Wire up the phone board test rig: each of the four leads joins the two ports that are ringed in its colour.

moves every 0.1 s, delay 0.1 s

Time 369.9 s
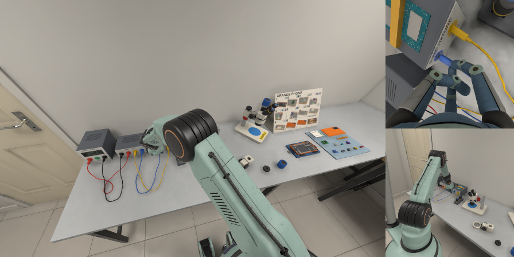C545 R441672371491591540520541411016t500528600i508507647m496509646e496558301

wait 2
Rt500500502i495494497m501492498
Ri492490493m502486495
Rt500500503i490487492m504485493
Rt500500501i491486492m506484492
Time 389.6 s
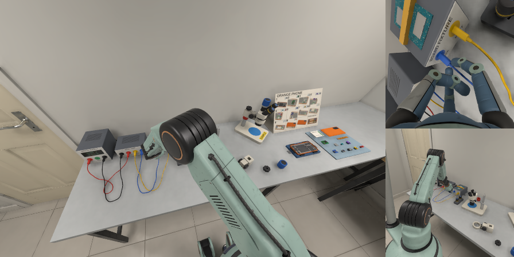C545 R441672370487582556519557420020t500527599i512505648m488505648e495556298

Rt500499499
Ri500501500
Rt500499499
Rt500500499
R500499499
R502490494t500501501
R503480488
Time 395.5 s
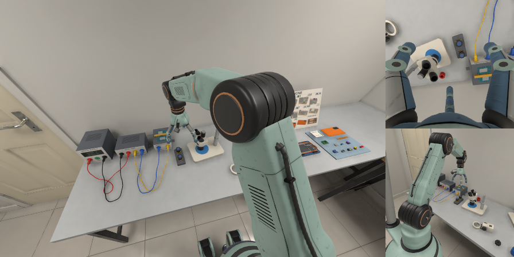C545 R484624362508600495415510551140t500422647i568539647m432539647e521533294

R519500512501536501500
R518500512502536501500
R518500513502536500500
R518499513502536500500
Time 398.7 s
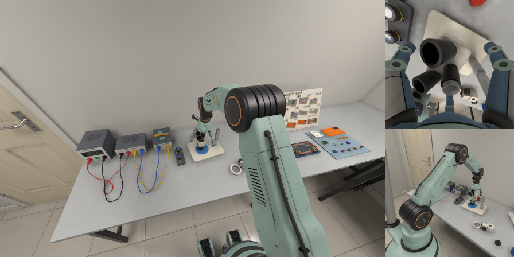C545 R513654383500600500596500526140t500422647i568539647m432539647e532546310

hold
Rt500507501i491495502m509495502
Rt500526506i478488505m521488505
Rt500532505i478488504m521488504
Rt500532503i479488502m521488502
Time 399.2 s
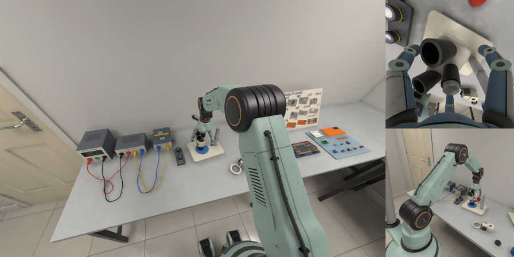C545 R513654383500600500596500526110t500438651i555532650m445532650e532545310

Rt500524499i479487499m521488499
Rt500521497i479488498m521488498
Rt500526495i479488496m520487497
Rt500534491i481486495m519485496
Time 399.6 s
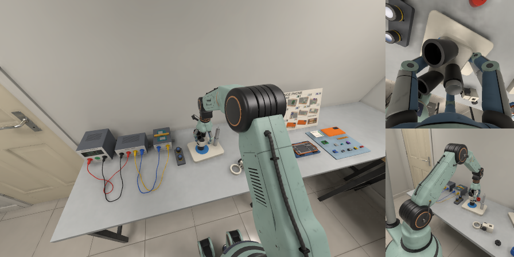C545 R513654383500600500596500526069t500458652i533522651m462526651e532545310

Rt500534490i483483494
Rt500534490i484481494
Rt500534489m516482496
Ri485480494
R500499501
R500491500
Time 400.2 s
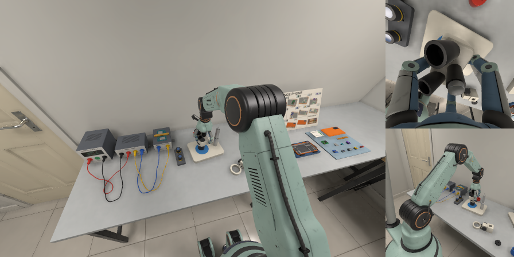C545 R513654383500600500596500526067t500461652i530524650m463529651e532545310

R500481500500500499500
R498468499
R493461497
R481469493
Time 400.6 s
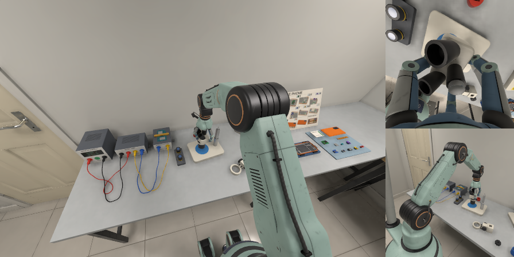C545 R513647382501600500596499526067t500462652i530524650m463529651e532543307

R470485489
R465495487
R463497486
R463498486
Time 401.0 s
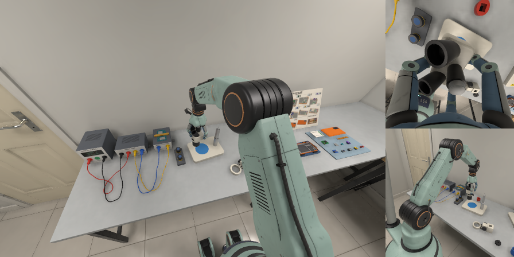C545 R502640378501600500596499526067t500462652i530524650m463529651e528539303

R463498486
R463498486500501501500
R464497487
R464497487
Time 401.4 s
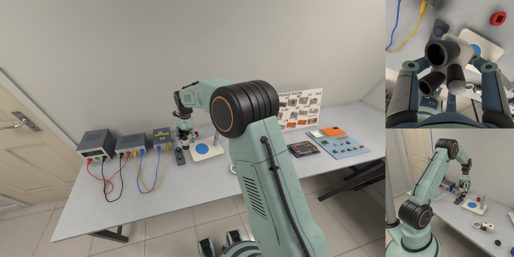C545 R486640372501600500597499526067t500462652i530524650m463529651e521540301

R463498486
R463498486
R463497486
R464497487
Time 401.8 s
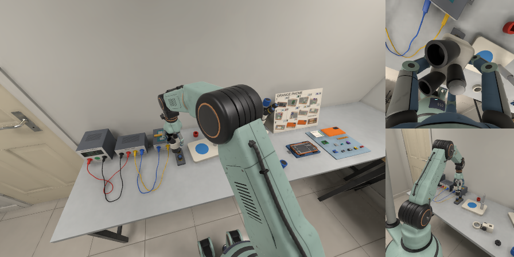C545 R469640366501600500597499525067t500462652i530524650m463529651e514542300

R463498486
R463497487
R464497487500501500500
R463497486
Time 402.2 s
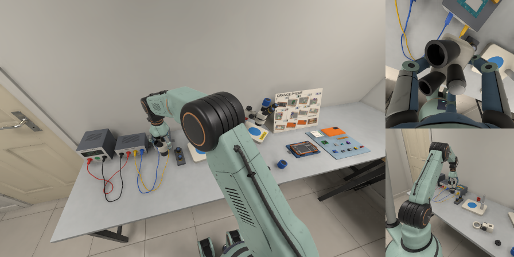C545 R453640361501600500597499525067t500462652i530524650m463529651e506546298

R465500487
R468507489
R476517491
R487527495
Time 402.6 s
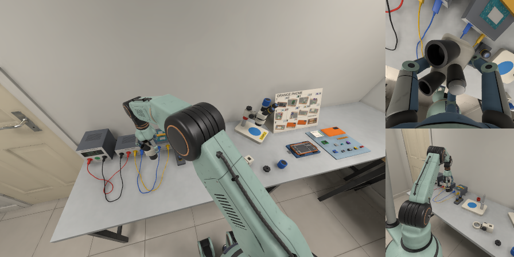C545 R438642355501600500597499525067t500462652i530524650m463529651e498552297

R496532498
R501528500
R501521500
R501510500
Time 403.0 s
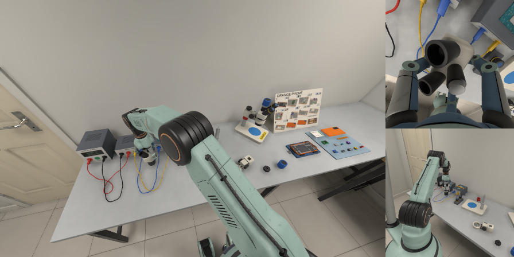C545 R435655354501600500597499525067t500462652i530524650m463529651e494559299

hold
hold
hold
hold
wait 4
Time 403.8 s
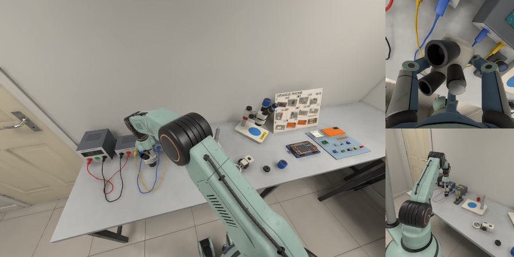C545 R435658354501600500597499525067t500462652i530524650m463529651e493560300

hold
R500499500
R500500500
R500501499
R500501499
R499501499
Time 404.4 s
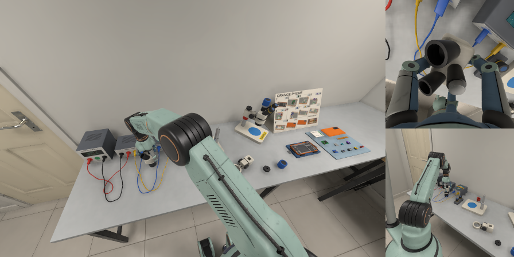C545 R435659354501600500597499525067t500462652i530524650m463529651e493560300

R499501500
hold
R500498500
hold
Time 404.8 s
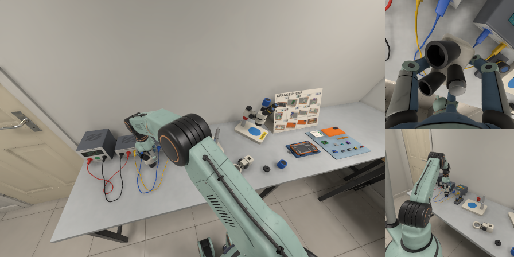C545 R434660354501600500597499525067t500462652i530524650m463529651e493561300

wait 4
R501498500t500497499i500497500m498499500
Rt500473497i521512499m481511498
Rt500468497m479512497
Rt500469495i521513498m479512496
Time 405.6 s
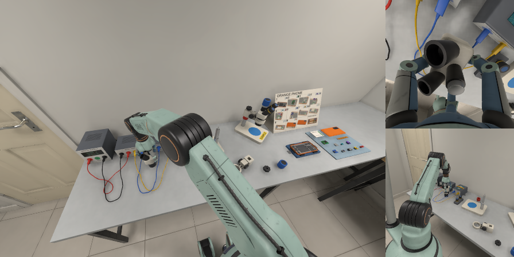C545 R435659354501600500597499525076t500455651i534526651m459531651e493560300

R500503500t500474493i520509496m487504497
Rt500491497i513502497m494498499
Rt500501500i507499498m499495499
Rt500508502i501497499
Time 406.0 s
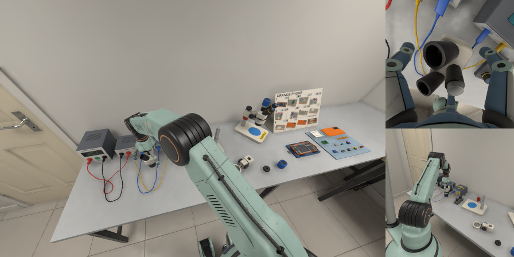C545 R435660354501600500597499525135t500419645i560539648m438540647e493560300

Rt500507501
Rm500499500
hold
Rt500501500i501500500
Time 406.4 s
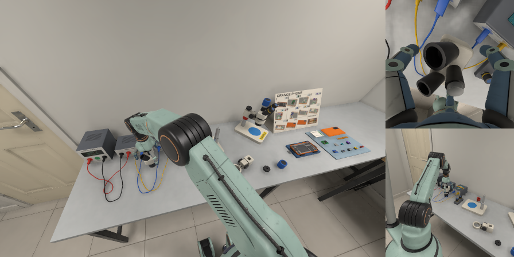C545 R435660354501600500597499525126t500429647i561536647m439536647e493560300

hold
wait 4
R499488500500500501500
R499475500
R499461500
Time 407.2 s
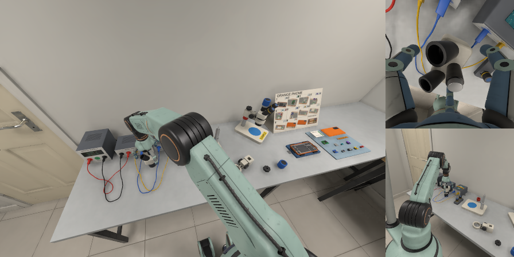C545 R434658354500600500597500525126t500429647i562536647m439536647e493559299

R500453499
R501448499
R505450498
R519463492
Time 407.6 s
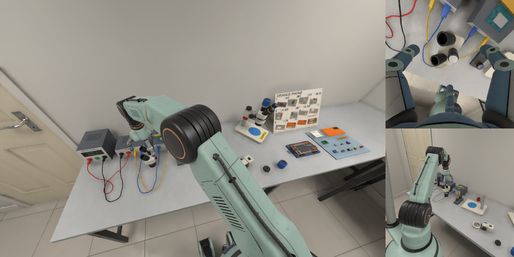C545 R435636354500600501597500525126t500429647i562536647m439536647e496552296

R533476485
R543484480
R545489479
R546492479
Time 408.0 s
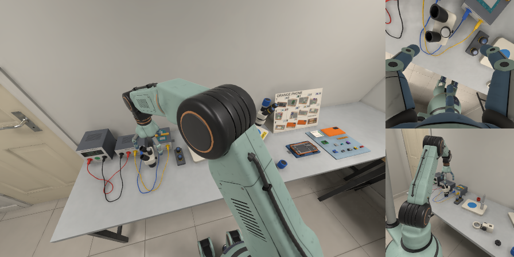C545 R449626347499600501597500525126t500429647i562536647m439536647e507537290

R546493479
R546492479
R547491478
R546492478
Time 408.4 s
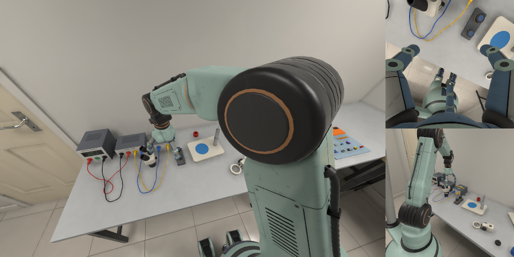C545 R469622338499600501597501525126t500429647i562536647m439536647e521524280

R545492479
R536494484
R528495487
R514497493
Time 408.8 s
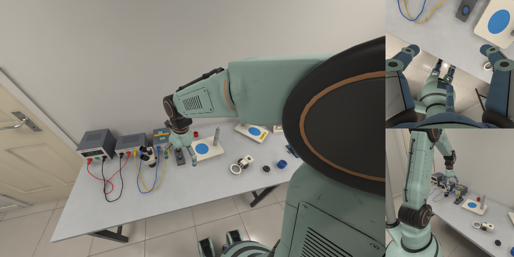C545 R486619331499600501597501525126t500429647i562536647m439536647e533516269

hold
hold
hold
R500500500t500509500i492495500m508495500
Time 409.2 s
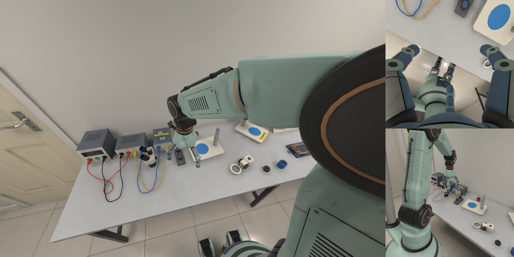C545 R489618329500600500597500525126t500429647i562536647m439536647e536515266

Rt500527502i479488502m521487502
Rt500531502i479488502m521487502
Rt500528501i479488500m521488500
Rt500534491i484490498m516491498
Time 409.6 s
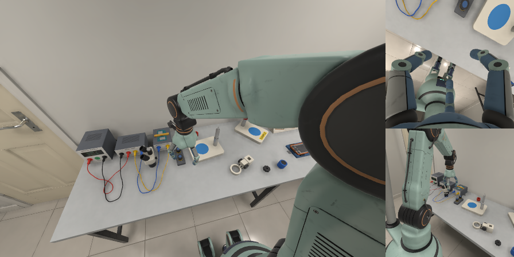C545 R489619329500600500597500525086t500452649i546527649m455526649e536515266

Rt500535484
Rt500533481
Rt500525484
Rt500519487i499500500
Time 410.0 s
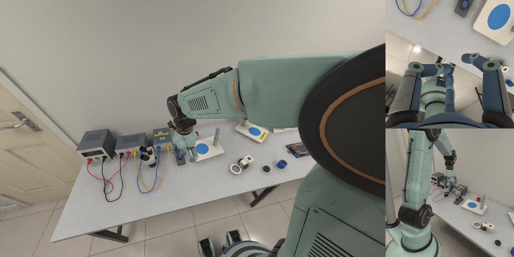C545 R489618329500600500597500525031t500498632i530517647m470517647e536515266

Rt500517488
Rt500516488
Rt500515481
Rt500510484i492495500m508495500
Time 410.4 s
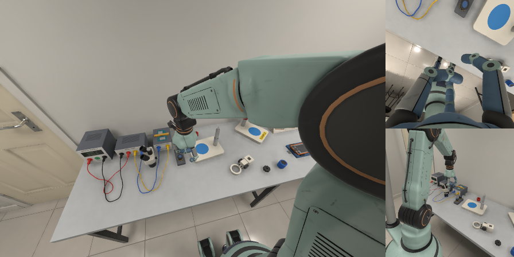C545 R489618329500600500597500525043t500521616i530517647m470517647e536515266

Rt500505490i491495502m509495502
Rt500501494i490494502m510495502
Rt500500496i489494500m511494500
Ri490494498m510494498
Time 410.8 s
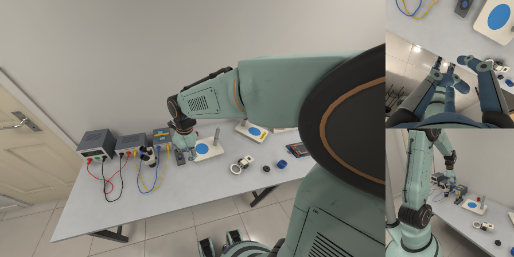C545 R489618329500600500597500525035t500528602i521512649m479512649e536515266

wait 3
Rt500500501
hold
Rt500500501
Rt500500502
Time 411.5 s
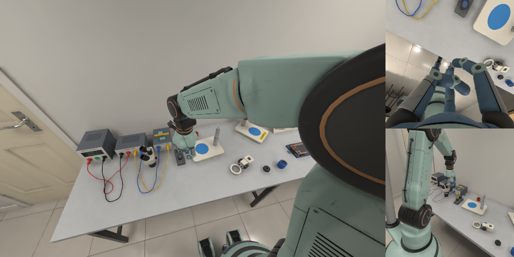C545 R489618329500600500597500525022t500528601i512507647m488507647e536515266

hold
R500502502
R500509510499500502500
R499518520499500504500
R497528532499500505500
R496535540499499506500
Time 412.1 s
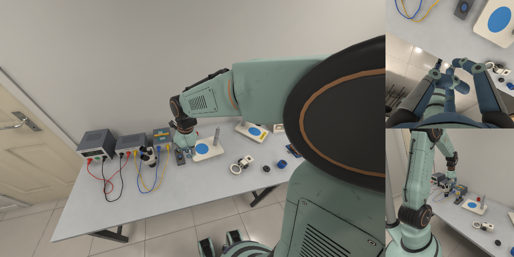C545 R489622333497600499597503525022t500528602i512507647m488507647e534516271

R497537542499499507500
R497538543499499507500
R497538543499499507500
R497539543499500508500
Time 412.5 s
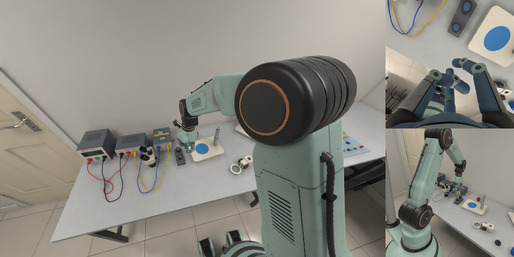C545 R488636348489599496596511525022t500528602i512507647m488507647e528527288

R497540542499500507500
R497541537499499506500
R496548524500499504500
R496553510501500502500
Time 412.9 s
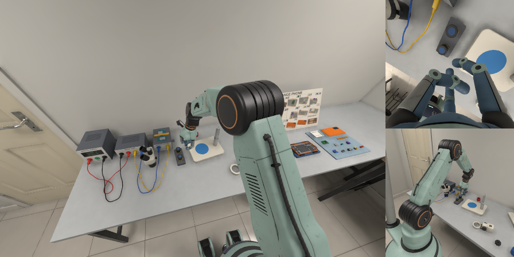C545 R486656368479597493594523526022t500528602i512507647m488507647e525543306

R496545502
R497533500
R499518499
R500506499
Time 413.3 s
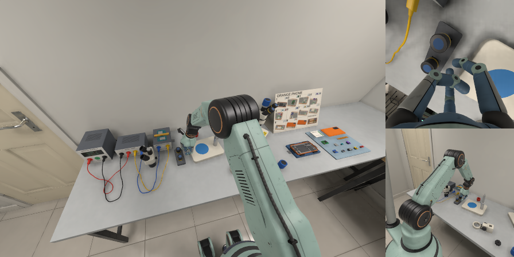C545 R484675370477597493593524526022t500528602i512507647m488507647e523555314

hold
hold
R500504500
R499509500
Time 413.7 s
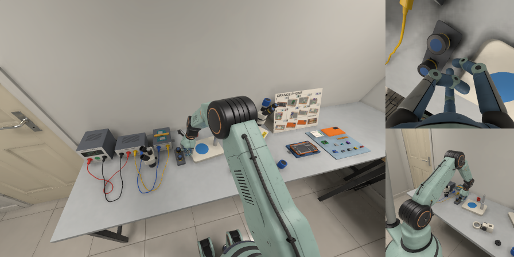C545 R484677370477597494593524526022t500528602i512507647m488507647e522556315

R499511500
R498509500
R495506499
R492503498
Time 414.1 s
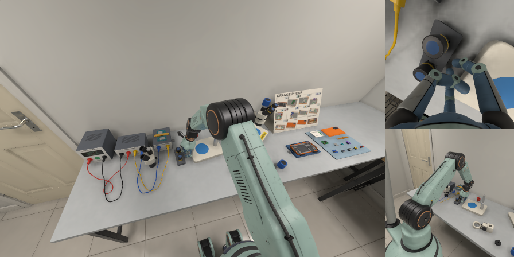C545 R484680370477597493593524526022t500528602i512507647m488507647e522559316

R491501497
R491500498
R491500497i499499500m501498500
R491500497i498498500m501497500
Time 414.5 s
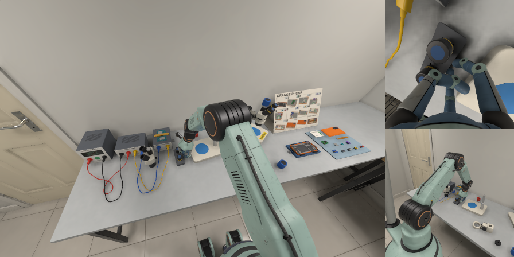C545 R480681369477597494593524526022t500528602i512508647m488508647e520559316

R490499497m502496500
R491500498i498497499
R495500499m502497499
Ri499498499
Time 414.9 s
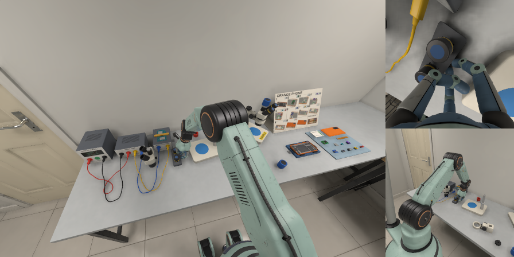C545 R477681368477597494593524526020t500528602i511507647m488506647e518559315

Ri500500499m501500498
Ri501501500m500502498
Rm499502500
R501499500
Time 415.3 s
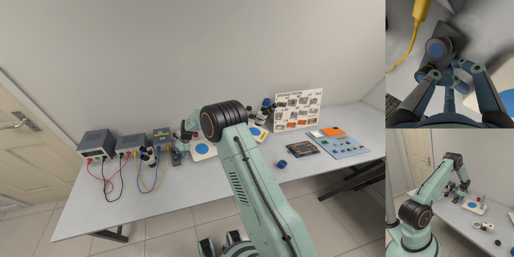C545 R476681368477597494593524526018t500528602i511505646m490505645e518559315

R505493502
R510486503499500501500t500500499
R509474503t500500498i500501500
R506464501500500500500
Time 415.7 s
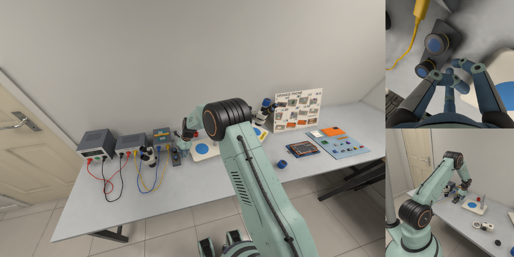C545 R479677369476597493593525526020t500528602i511506646m488506646e519557314

R505459497501500498500
R507461492501500496500t500500501
R509462488501499493500
R511466484501499492500t500500502
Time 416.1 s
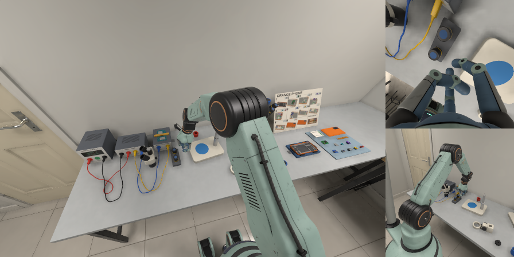C545 R482660367480598495594521527020t500528601i511507646m488506646e522546308

R511471485502500492500
R508480489501500494500
R504489494
R501497499500500499500t500500498
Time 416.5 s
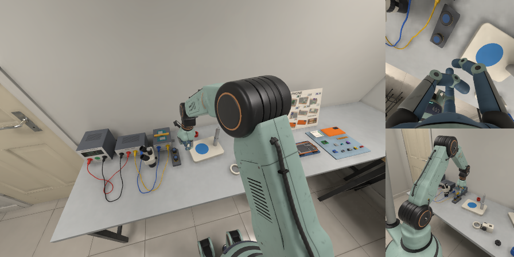C545 R486649362489599497596512527020t500528603i511507646m488506646e524537299

hold
R500500500
Rt500497508i510506500m490506500
Rt500485525
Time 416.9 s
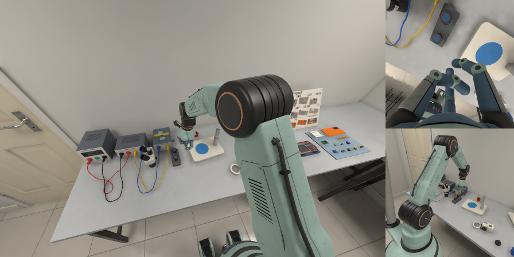C545 R486648361490599497596511527020t500528601i511507646m488506646e524536298

Rt500480530i520511505m480512505
Rt500483519i521512505m480512505
Rt500480514i521512503m479512503
Rt500467521i521512501m479512501
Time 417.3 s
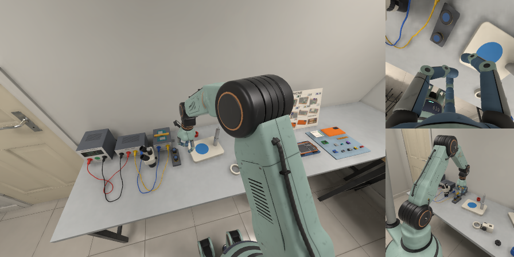C545 R486648361490599497596511527040t500508630i533519651m467519651e524536298

Rt500466519i522512499m478512499
Rt500463514i521512497m479512497
Rt500459506i517510497m483510497
Rt500460500i513508497m487508497
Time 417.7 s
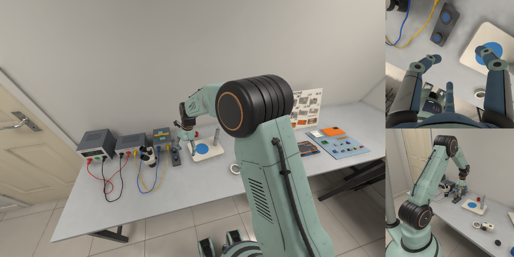C545 R486648361490599497596511527087t500472651i555532650m445532650e524536298

Rt500468496i509506498m490506498
Rt500472492i507504498m493504498
Rt500481494
R500499499t500489496
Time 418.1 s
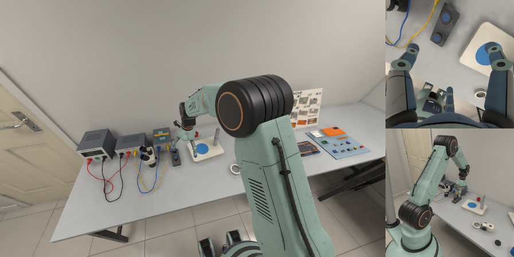C545 R486648361490599497596511527142t500423649i570540647m430541647e524536298

R503494494500500499500t500498499
R507487489500500498500t500501500
R511480482501500497500
R514476477501500497500
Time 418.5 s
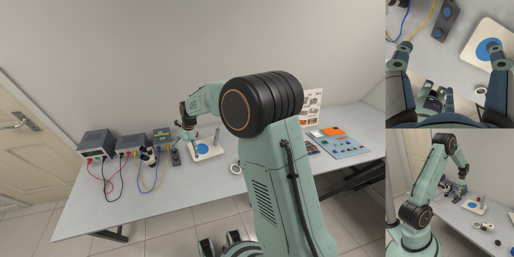C545 R488644358492600497596509527142t500417646i571541647m429541647e525533296

R515473475
R515473476500500498500
R516473476500500497500
R515473475500500497500
